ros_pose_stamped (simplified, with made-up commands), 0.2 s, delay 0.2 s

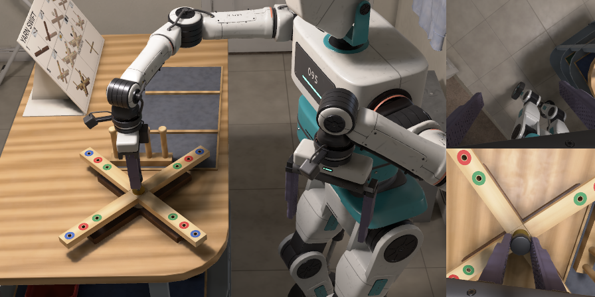R 567 -102 102, 0 0 -100, -32 -95 0, 32. L 310 391 321, 0 0 -100, 67 -74 0, 128. Base. Camera 789 1193 1287, -25 -72 -65, -94 35 -3
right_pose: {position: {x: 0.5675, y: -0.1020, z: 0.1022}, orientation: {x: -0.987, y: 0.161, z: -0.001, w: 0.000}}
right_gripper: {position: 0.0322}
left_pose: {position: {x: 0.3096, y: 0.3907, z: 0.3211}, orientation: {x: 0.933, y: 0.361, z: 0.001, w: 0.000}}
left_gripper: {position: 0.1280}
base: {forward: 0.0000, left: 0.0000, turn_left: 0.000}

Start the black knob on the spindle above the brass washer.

right_pose: {position: {x: 0.5652, y: -0.1018, z: 0.0936}, orientation: {x: -0.987, y: 0.161, z: 0.000, w: 0.000}}
right_gripper: {position: 0.0000}
base: {forward: -0.0002, left: 0.0000, turn_left: 0.000}
